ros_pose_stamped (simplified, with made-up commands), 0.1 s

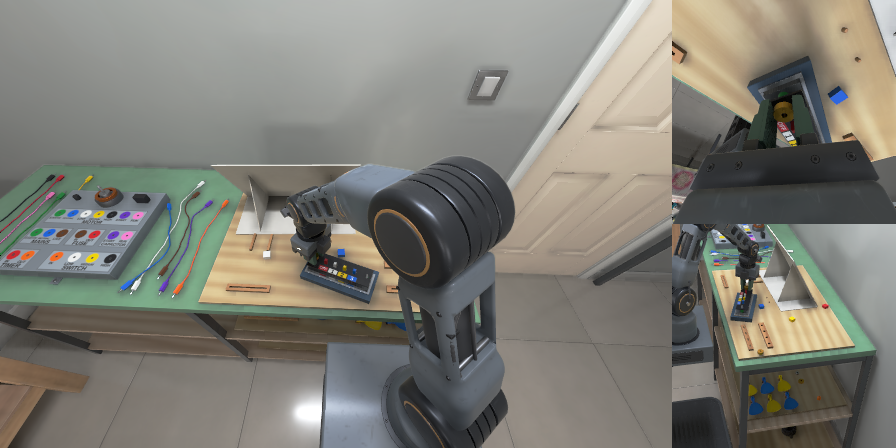R 385 244 87, 0 0 -100, 84 -54 0, 23. Base. Head 2 50. Camera 17 170 661, 64 2 -77, 4 -100 0
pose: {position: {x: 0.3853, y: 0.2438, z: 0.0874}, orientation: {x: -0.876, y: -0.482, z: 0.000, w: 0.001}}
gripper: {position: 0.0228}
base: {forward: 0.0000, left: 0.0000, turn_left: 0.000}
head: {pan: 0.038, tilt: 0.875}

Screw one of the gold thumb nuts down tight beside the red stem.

pose: {position: {x: 0.3854, y: 0.2439, z: 0.0883}, orientation: {x: -0.904, y: -0.427, z: 0.003, w: 0.003}}
gripper: {position: 0.0378}
